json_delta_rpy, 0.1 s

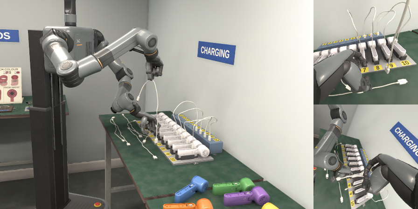R 556 -143 382, 0 -1 -100, 19 98 -1, 0, tips 18 39 108, 24 51 109, 6 45 64, -14 43 56. L 545 -71 83, 29 -30 -91, -69 -72 1, 15, tips 17 -25 108, 26 -68 109, 6 -44 75, -13 -40 67. Base. Camera 894 -1477 627, -22 94 -25, 97 24 5

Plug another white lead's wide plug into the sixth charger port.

{"right": {"position": {"x": 0.2, "y": -0.6, "z": -0.1}, "rotation": {"roll": 0.0, "pitch": 0.0, "yaw": 0.5}}, "left": {"position": {"x": 2.0, "y": -1.5, "z": -0.5}, "rotation": {"roll": 0.0, "pitch": 0.0, "yaw": -1.0}}}
